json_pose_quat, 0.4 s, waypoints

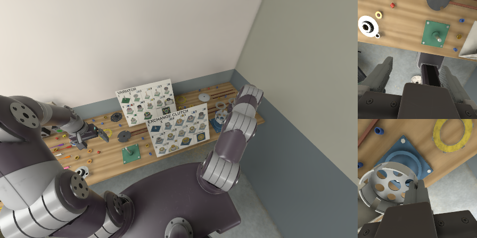R 405 -581 974, 3 1 -100, -50 -86 -2, 4. L 407 276 1159, -1 0 -100, 0 -100 0, 94. Base. Camera 11 -27 1753, 54 -19 -82, -34 -94 0
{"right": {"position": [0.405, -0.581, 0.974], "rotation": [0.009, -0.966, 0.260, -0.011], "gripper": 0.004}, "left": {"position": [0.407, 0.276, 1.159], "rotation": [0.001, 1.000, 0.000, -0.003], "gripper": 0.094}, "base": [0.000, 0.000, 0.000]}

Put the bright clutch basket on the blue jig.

{"right": {"position": [0.406, -0.587, 0.955], "rotation": [0.009, -0.967, 0.256, -0.011], "gripper": 0.000}}
